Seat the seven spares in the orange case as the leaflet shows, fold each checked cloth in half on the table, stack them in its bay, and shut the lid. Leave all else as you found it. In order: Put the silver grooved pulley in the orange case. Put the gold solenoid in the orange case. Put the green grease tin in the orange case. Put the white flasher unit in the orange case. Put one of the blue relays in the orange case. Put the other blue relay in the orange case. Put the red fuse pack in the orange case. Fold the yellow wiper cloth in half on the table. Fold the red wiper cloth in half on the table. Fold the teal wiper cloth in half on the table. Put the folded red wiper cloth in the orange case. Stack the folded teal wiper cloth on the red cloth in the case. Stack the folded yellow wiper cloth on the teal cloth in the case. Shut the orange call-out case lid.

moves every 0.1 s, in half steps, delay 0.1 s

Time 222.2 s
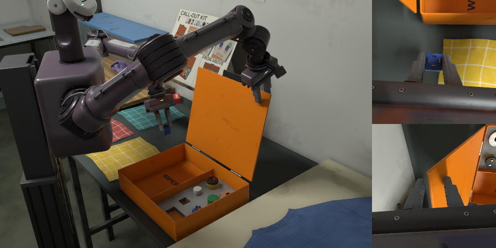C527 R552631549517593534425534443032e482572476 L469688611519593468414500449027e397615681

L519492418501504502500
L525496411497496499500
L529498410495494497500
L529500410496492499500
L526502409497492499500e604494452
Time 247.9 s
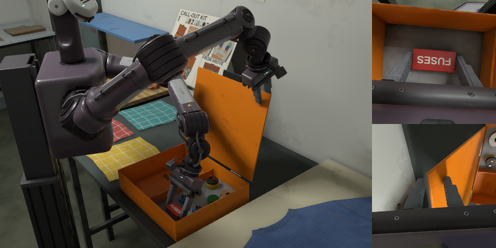C527 R552631548517593534425534443032e481571476 L479709512463588472440501580070e475622597

L499508503
L498506501
hold
L496500501500500500500
hold
hold
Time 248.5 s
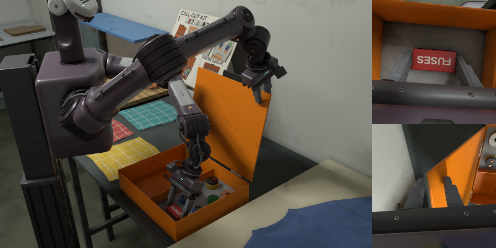C527 R552631548517593534425534443032e481571476 L479710512463588472440500580070e475623596

L496500501500500500508
hold
hold
hold
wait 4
R496498501500500500513 L498490501
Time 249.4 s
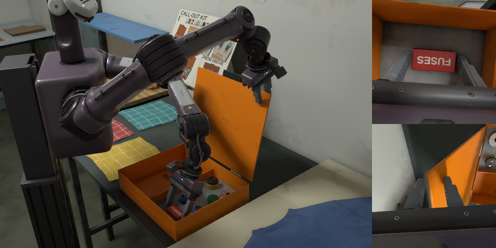C527 R552631548517593534425534443032e481571476 L479711512463588472440500580077e475623596

R496494499500500500518 L498478501
R494480496 L499466503
R491466491 L497458505500498500500
R487458487 L496456512500492500500
R489454485 L496458518501484497497
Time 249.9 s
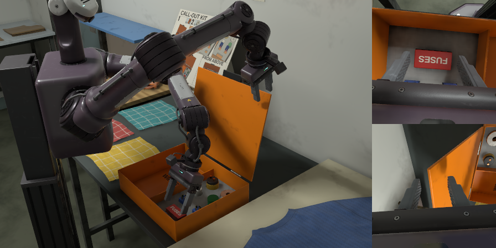C527 R551626546517593534425534443050e480570475 L479703512463588472439500579078e475619597

R486458484 L496462525505474496500
R484464482498498501500 L495462529507468496500
R477476476494490500500 L494464532507466496500
R472490473487480500500 L493464536507464496497
R467504471484472501500 L493464536507464496500
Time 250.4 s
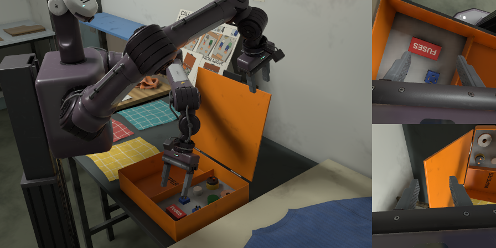C527 R547617540515594532428532439050e475565474 L478693520475591468420499560072e476617611

R462512468482470502500e485478513 L493466536505464496500
R461516467482470502500e482478510 L495468535505464496500
R459516467482470502500e487482511 L494472534507464496497
R461518465482470502500e487484511 L493480530506466500500e492486528
R463518464482470502500e487484511 L494488527505466503500e492488526
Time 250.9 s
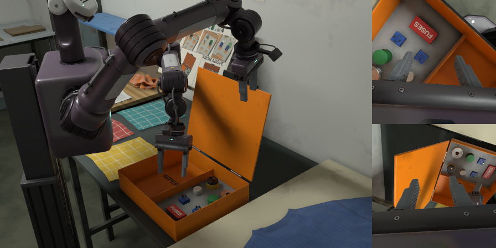C527 R537621532506598519448519416050e470560475 L477684529490594467404500529069e474614624

R463516466480470503500 L494492527504464505500e492482526
R462516468482470502500 L494494525504464505500e492480522
R464518474484470501500 L494496527504464505500e492490522
R466520475485470501500 L494496525504464505497
R472522484490468501500 L496496525504464505500e493496517
